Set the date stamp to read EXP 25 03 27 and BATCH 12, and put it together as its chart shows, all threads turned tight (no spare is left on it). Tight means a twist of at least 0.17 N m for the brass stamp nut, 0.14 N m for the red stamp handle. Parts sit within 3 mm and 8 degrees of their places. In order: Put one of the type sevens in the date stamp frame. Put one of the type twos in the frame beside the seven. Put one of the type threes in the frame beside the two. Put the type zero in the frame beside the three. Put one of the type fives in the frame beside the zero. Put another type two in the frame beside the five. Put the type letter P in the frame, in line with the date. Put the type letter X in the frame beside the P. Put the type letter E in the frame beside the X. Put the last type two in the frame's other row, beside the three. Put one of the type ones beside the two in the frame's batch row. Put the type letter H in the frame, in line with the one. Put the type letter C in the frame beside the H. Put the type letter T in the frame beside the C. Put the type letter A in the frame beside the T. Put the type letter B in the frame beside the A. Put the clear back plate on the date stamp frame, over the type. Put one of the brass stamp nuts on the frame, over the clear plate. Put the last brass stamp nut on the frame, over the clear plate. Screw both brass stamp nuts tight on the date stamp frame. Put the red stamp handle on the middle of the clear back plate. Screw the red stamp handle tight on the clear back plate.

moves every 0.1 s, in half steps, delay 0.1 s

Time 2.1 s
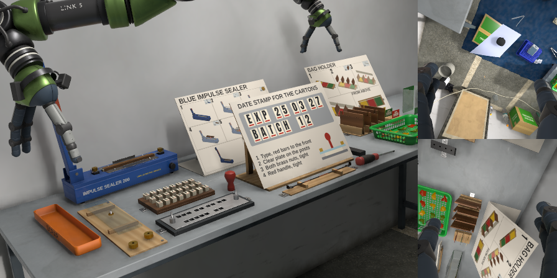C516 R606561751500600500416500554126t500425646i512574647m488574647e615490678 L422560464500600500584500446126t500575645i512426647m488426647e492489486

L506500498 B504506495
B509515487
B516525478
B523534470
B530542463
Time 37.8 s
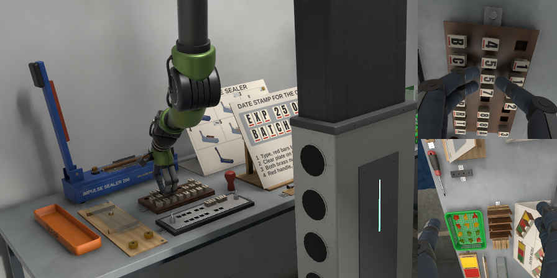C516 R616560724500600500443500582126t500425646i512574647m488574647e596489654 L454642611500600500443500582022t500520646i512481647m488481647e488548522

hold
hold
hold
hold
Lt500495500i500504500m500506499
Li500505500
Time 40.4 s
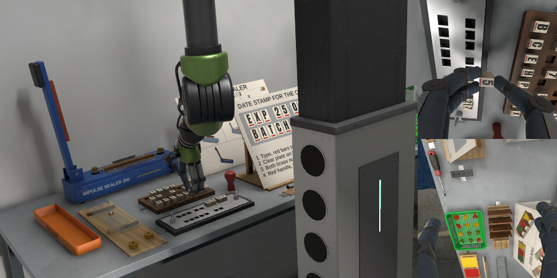C516 R616560724500600500443500582126t500425646i512574647m488574647e596489654 L477635590499600500442500582014t500516645i512485647m488484647e496550495

hold
L508508491
hold
hold
hold
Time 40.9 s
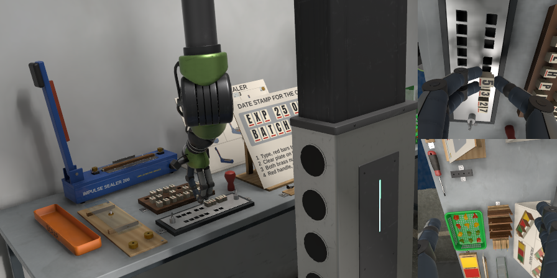C516 R615560724500600500443500582126t500425646i512574647m488574647e596489654 L482638586500600500442500582014t500516645i512485647m488484647e495550492

L499512496500502500500
L499520496500504500500
L500528497
L500528497500504500500
L500526500
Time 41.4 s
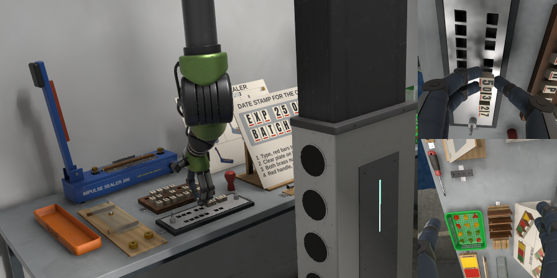C516 R615560724500600500443500582126t500425646i512574647m488574647e596489654 L482641586500600500444500583014t500516645i512485647m488484647e495550492

L499522498
hold
hold
L500504497
hold
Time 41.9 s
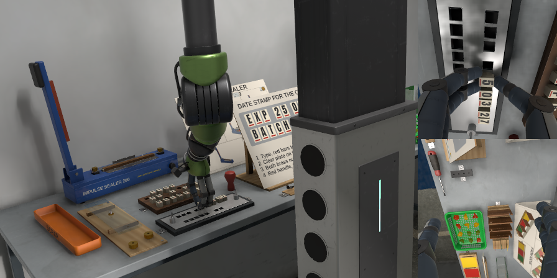C516 R615560724500600500443500582126t500425646i512574647m488574647e596489654 L482644586500600500444500583014t500516645i512485647m488484647e495550494

hold
Lt500497499i500503499m500503499
L500504497t500499500i500501500m500501500
Lt500501500i500499500m500499500
Lt500502500i500498500m500498500
L499500498t500503500i500497500m500497500
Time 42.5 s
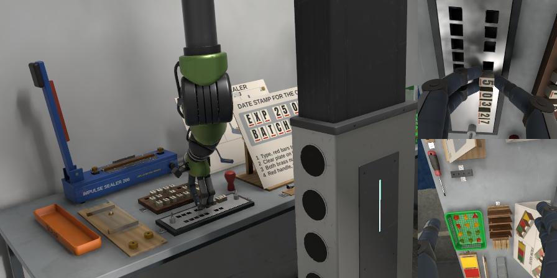C516 R615560724500600500443500582126t500425646i512574647m488574647e596489654 L482644586500600500444500583017t500517646i512484647m488483647e495550494

L499496498
L500484497i500498500
L497474500
L484466518
L466466541
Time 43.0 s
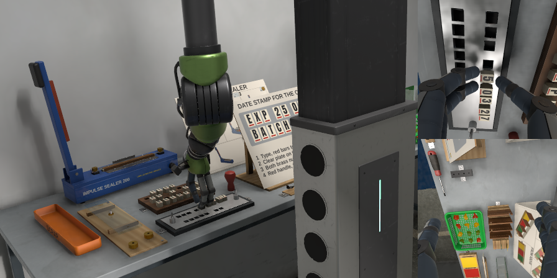C516 R615560724500600500443500582126t500425646i512574647m488574647e596489654 L482642586500600500444500583022t500520646i512481647m488481647e495550493

L446474567
L431484584500498500500
L423494596
R499500496 L418498600
L418498600
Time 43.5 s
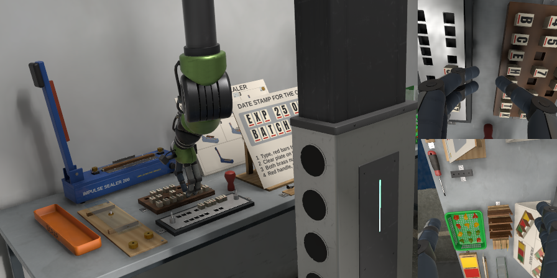C516 R615560724500600500443500582126t500425646i512574647m488574647e596489654 L471638600500600499444501583022t500520646i512481647m488481647e495551504

L418498600503498500500
L425502592
L433506580
L448512561
L462516545
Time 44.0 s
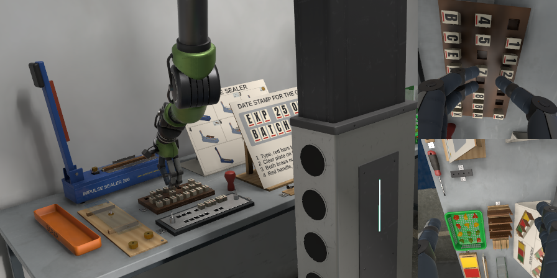C516 R615560724500600500443500582126t500425646i512574647m488574647e596489654 L457638618500600500443500582022t500520646i512481647m488481647e489548525

L477524526
L489528511
L497528502
L499526498
hold
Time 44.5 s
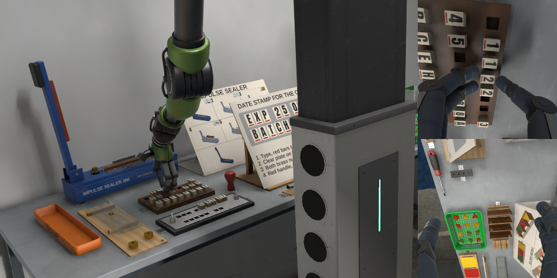C516 R616561724500600500443500582126t500425646i512574647m488574647e596489654 L453642623500600500443500582022t500520646i512481647m488481647e485544535

hold
hold
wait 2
Lt500494500i500506500m500506500
L499502496
Lt500494500i500506500m500506500
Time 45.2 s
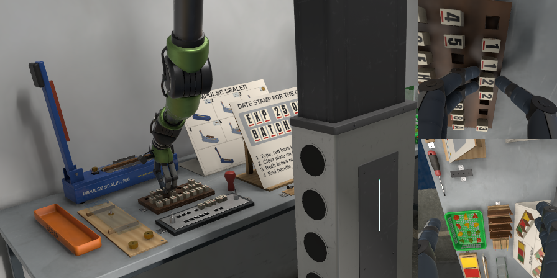C516 R616561724500600500443500582126t500425646i512574647m488574647e596489654 L453644623500600500443500582020t500519646i512482647m488482647e484543537

Lt500498499i500502499m500502499
Lt500496498i500503498m500503498
hold
L500496497
L500486497
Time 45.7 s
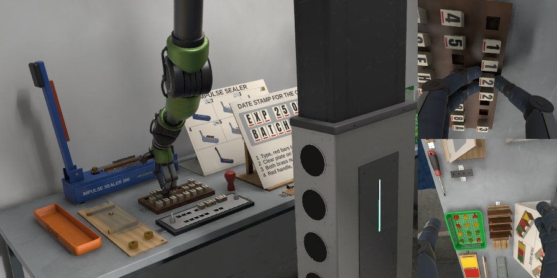C516 R616561724500600500443500582126t500425646i512574647m488574647e596489654 L453644623500600500443500582015t500516646i512484647m488484647e484544537

L500472497
L500458497
L505454491
L514460479
L527474456
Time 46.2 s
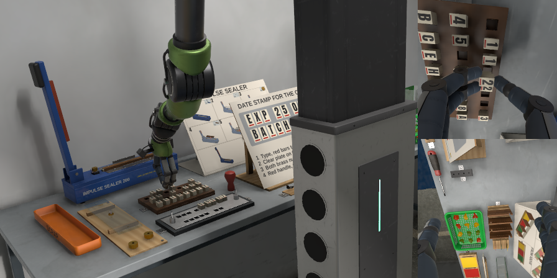C516 R616561724500600500443500582126t500425646i512574647m488574647e596489654 L453638622500600501443500582015t500516646i512484647m488484647e486545533

L541484435
L555492414
L565496398
L571498389
L571500383
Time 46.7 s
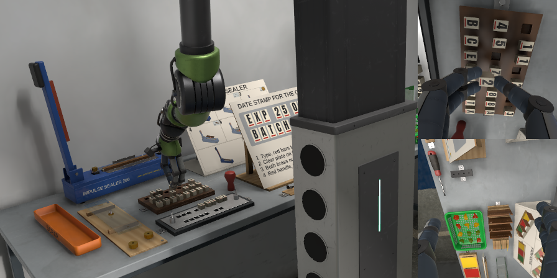C516 R616561724500600500443500582126t500425646i512574647m488574647e596489654 L462635609500600501443499582015t500516646i512484647m488484647e491549517

L571502386
L567506391497498500500
L560512405
L548522422
L533524444500500500500
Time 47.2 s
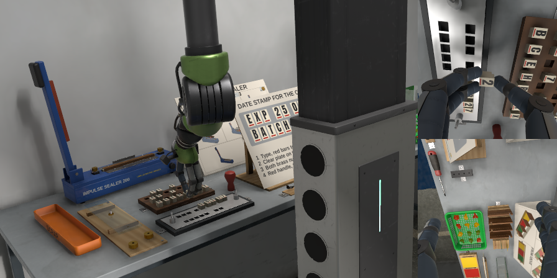C516 R616560724500600500443500582126t500425646i512574647m488574647e596489654 L475635589500600500443500582015t500516646i512484647m488484647e496550495

L520518467
hold
hold
hold
hold
L500512497500506500500
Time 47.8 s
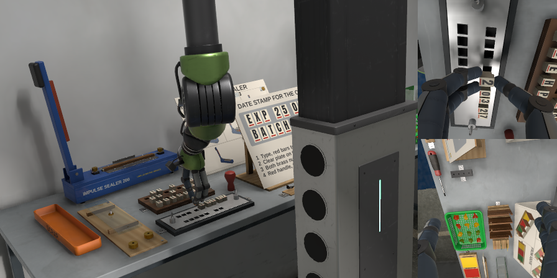C516 R615560724500600500443500582126t500425646i512574647m488574647e596489654 L478638584500600500443500582015t500516646i512484647m488484647e496550489

L499520496500512500500
L498528497500512500500
L499528498
L499526498
L500522500502502499500
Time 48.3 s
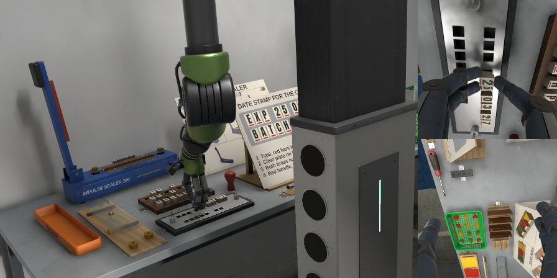C516 R615560724500600500443500582126t500425646i512574647m488574647e596489654 L478642583500600500447500585015t500516646i512484647m488484647e496550490

hold
hold
hold
hold
hold
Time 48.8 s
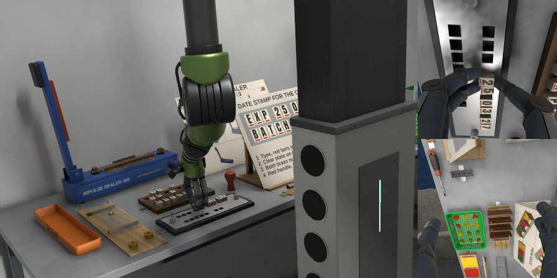C516 R615560724500600500443500582126t500425646i512574647m488574647e596489654 L478644584500600500448500585015t500516646i512484647m488484647e496550491

L500504497t500497499i500502500m500502500
Lt500499500i500501500m500501500
Lt500501500i500499500m500499500
Lt500502500i500498500m500498500
Lt500503500i500497500m500497500
L500498497
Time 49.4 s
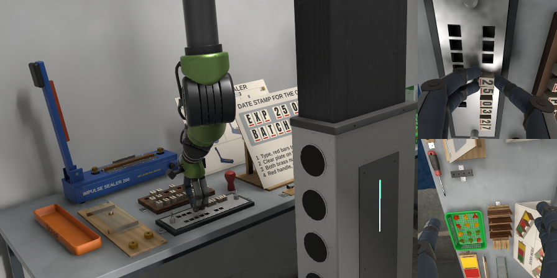C516 R616560724500600500443500582126t500425646i512574647m488574647e596489654 L478644584500600500448500585018t500518646i512483647m488483647e496550491

L500484497t500502500m500499500
L498472501
L490466523500498500500
L481466550500496500500
L472476581500494500500
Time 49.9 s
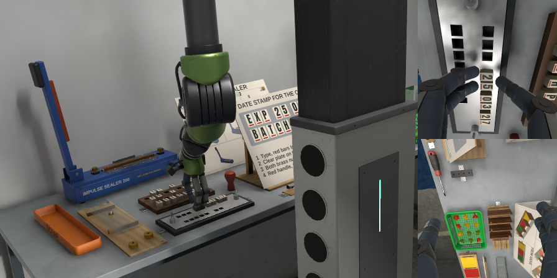C516 R616560724500600500443500582126t500425646i512574647m488574647e596489654 L478641584500600500448500585022t500520646i512481647m488481647e496550491

L466486600500494500500
L464496604500494500500
L467504597500494500500
L472510575500494500500
L481516553
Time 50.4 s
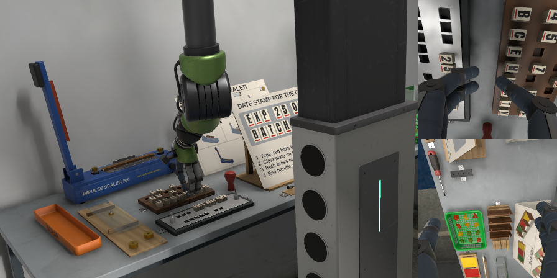C516 R615561724500600500443500582126t500425646i512574647m488574647e596489654 L472638601500600500444500583022t500520646i512481647m488481647e494551507

L488524530
L494530515
L497530505
L498526501
hold
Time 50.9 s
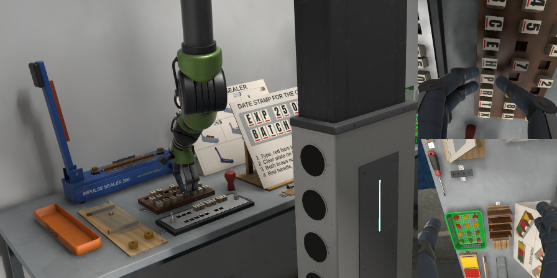C516 R616560724500600500443500582126t500425646i512574647m488574647e596489654 L470642609500600500443500582022t500520646i512481647m488481647e493549517

L500510497
hold
hold
hold
hold
Lt500495500i500505500m500505500
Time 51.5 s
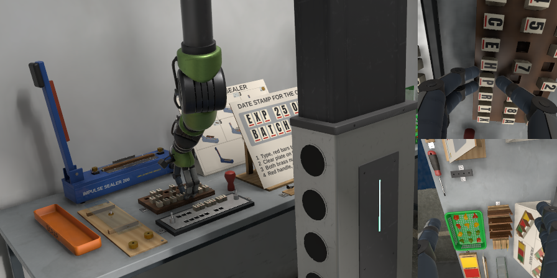C516 R616560724500600500443500582126t500425646i512574647m488574647e596489654 L470644609500600500443500582022t500520646i512481647m488481647e492549518

Lt500494500i500506500m500506500
L499500496t500494500i500506500m500506500
Lt500498499i500502499m500502499
Lt500496498i500504498m500504498
Lm500503498
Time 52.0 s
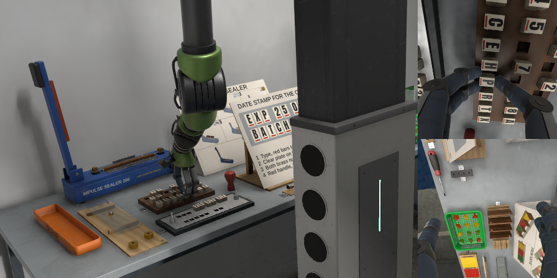C516 R616561724500600500443500582126t500425646i512574647m488574647e596489654 L470644609500600500443500582015t500517646i512484647m488485647e492549518

L500500497i500503499
L500490497
L500478497
L500464497
L501456494
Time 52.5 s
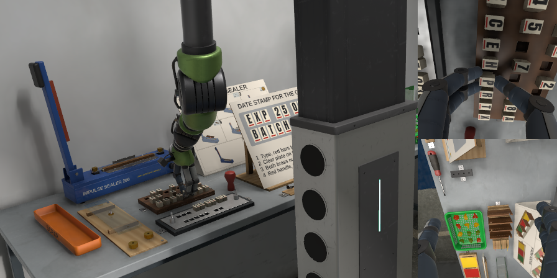C516 R615561724500600500443500582126t500425646i512574647m488574647e596489654 L470642608500600500443500582015t500517646i512485647m488485647e493549517

L502458480
L504468459
L505480428
L508488400
L510496380
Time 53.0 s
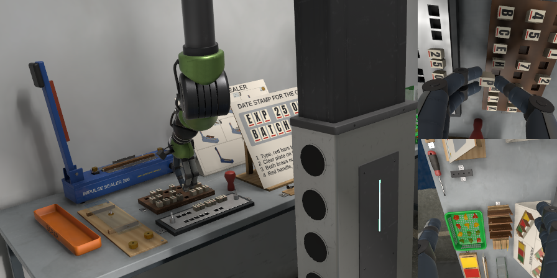C516 R616561724500600500443500582126t500425646i512574647m488574647e596489654 L471635602500600500443500582015t500517646i512485647m488485647e494550509

L511504375
L511514390
L508524413
L504522444
hold
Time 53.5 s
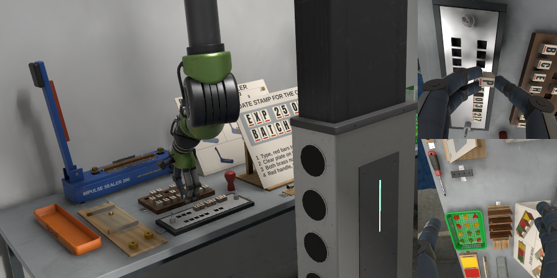C516 R616560724500600500443500582126t500425646i512574647m488574647e596489654 L472637582500600500443500582015t500517646i512485647m488485647e497550489

hold
hold
hold
hold
L502512496500496500500
L502522496500494500500
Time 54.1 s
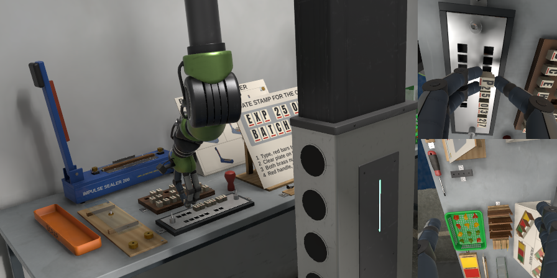C516 R615560724500600500443500582126t500425646i512574647m488574647e596489654 L473638580500600500443500582015t500517646i512485647m488485647e498549487

L500528497
L499528498
L499526498
L500522497
L500516497
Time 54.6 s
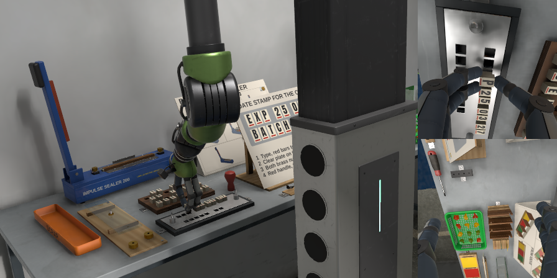C516 R615561724500600500443500582126t500425646i512574647m488574647e596489654 L473642580500600500441500581015t500517646i512485647m488485647e498550489

hold
hold
hold
hold
Lt500498500i500502500m500501500
L500504497t500501500i500501500m500501500
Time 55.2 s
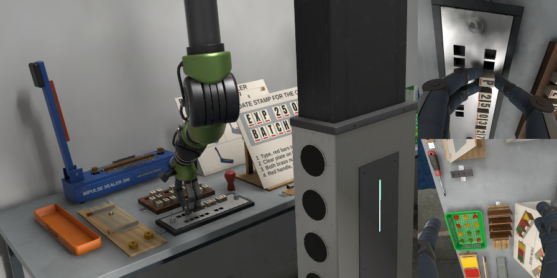C516 R616560724500600500443500582126t500425646i512574647m488574647e596489654 L473644580500600500441500581015t500517646i512485647m488485647e497550489

Lt500502500i500499500m500498500
Lt500503500i500497500m500497500
L499500498i500496500m500497500
L499496498
L499484498
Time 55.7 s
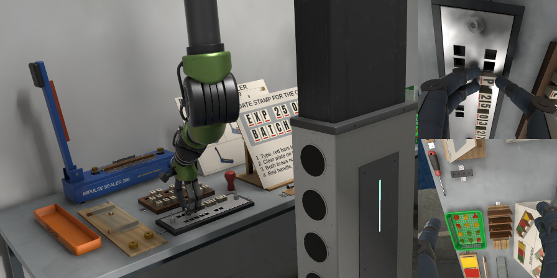C516 R616560724500600500443500582126t500425646i512574647m488574647e596489654 L473644580500600500441500581020t500520646i512482647m488482647e497550490

L501472502
L508466527i500500499
L517466555
L527474590500502500500
L536484614
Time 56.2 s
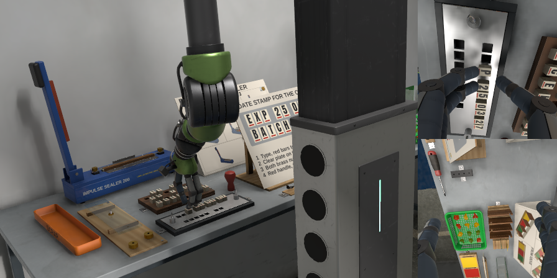C516 R616560724500600500443500582126t500425646i512574647m488574647e596489654 L474639583500600500441500581022t500520646i512481647m488481647e497550490

L540494629
L541498633500502500500
L540502626
L536506614502502499500
L529510589502502499500
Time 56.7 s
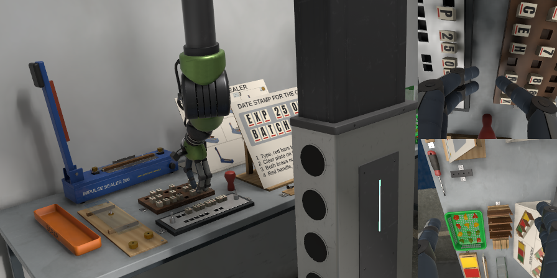C516 R615561724500600500443500582126t500425646i512574647m488574647e596489654 L480638606500600499442500581022t500520646i512481646m488481647e495550511

L519516564
L511524537
L505530516
L501530504
L501524502
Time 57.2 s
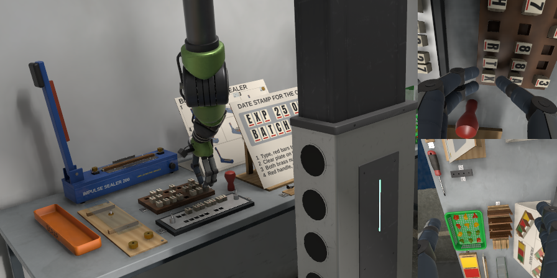C516 R616561724500600500443500582126t500425646i512574647m488574647e596489654 L484641619500600500442500582022t500520646i512481646m488481647e495548526

L500518497
hold
hold
hold
hold
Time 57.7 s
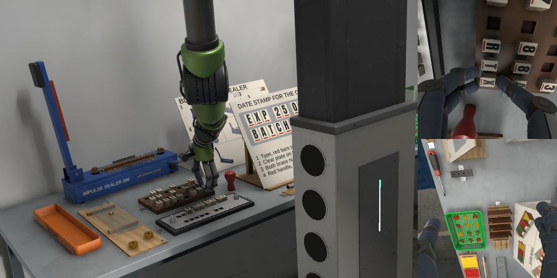C516 R616561724500600500443500582126t500425646i512574647m488574647e596489654 L485644619500600500442500582022t500520646i512481646m488481647e495547528

L499500498t500494499i500505500m500506499
hold
Lt500494500m500505500
Lt500500499i500505500m500499500
Lt500497498i500502499m500503499
Lt500496498
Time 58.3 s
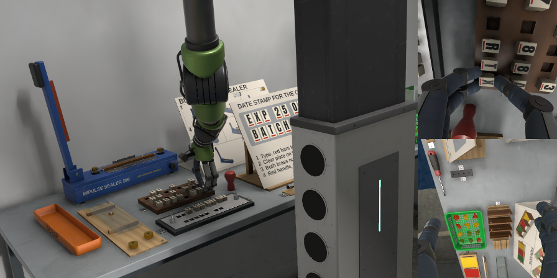C516 R616561724500600500443500582126t500425646i512574647m488574647e596489654 L485644619500600500442500582016t500517646i512484647m488484647e495547528

L500496500m500504499
L499486498
L500472497
L500458497
L497456490
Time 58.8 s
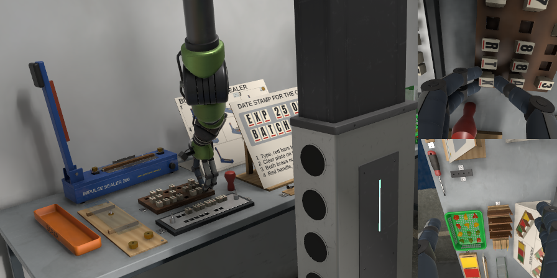C516 R616561724500600500443500582126t500425646i512574647m488574647e596489654 L485642619500600500442500582015t500516645i512484646m488484647e495547528

L492462476
L483474455
L476484430
L466492407
L462496390
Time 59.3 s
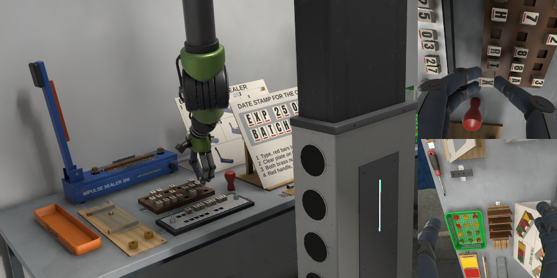C516 R616561724500600500443500582126t500425646i512574647m488574647e596489654 L483635614500600500442500582015t500516645i512484646m488484647e495549519

L456498379
L456500375
L455502378
L457506384
L463512397
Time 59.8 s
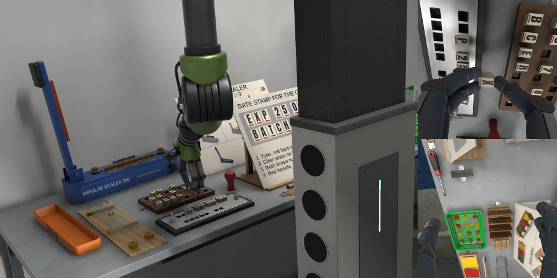C516 R615560724500600500443500582126t500425646i512574647m488574647e596489654 L475635593501600500442500582015t500516645i512484646m488484647e496550497

L470522417
L479524440
hold
L494510482
L498506491
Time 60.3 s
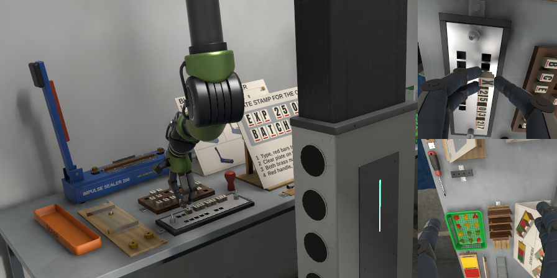C516 R616560724500600500443500582126t500425646i512574647m488574647e596489654 L469637578500600500442500582015t500516645i512484646m488484647e499549486

hold
hold
hold
L500512497500506500500
L500520497501512502500
L500528497501512502500
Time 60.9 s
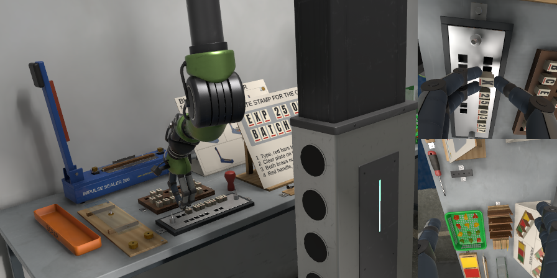C516 R616560724500600500443500582126t500425646i512574647m488574647e596489654 L469638577500600500443500582015t500516645i512484646m488484647e499549486

L500528497
L500526497500504500500
L500522497
L500516497
hold
